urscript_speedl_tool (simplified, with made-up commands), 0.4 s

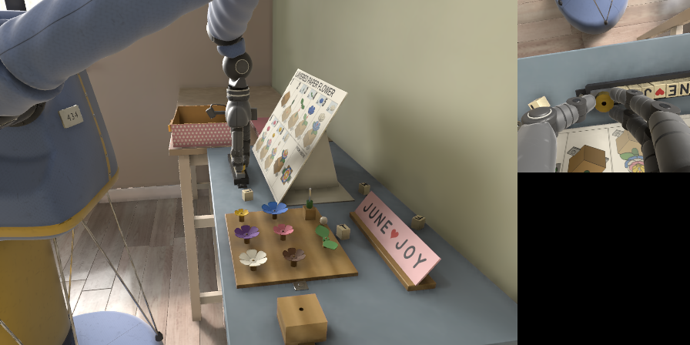R -54 377 1005, 0 100 0, 4 0 100, 19, tips 0 -23 177, 15 18 178, -15 18 178. Camera 1235, 0 38 93, 100 0 0

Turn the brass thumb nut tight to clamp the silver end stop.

speedl(in_tool([0.000, -0.001, 0.000, 0.00, 0.00, 0.06]), a=5)
rq_move(249)
set_thumb([0.000, 0.004, -0.002])
set_index([0.000, -0.003, 0.000])
set_middle([0.000, -0.006, -0.002])
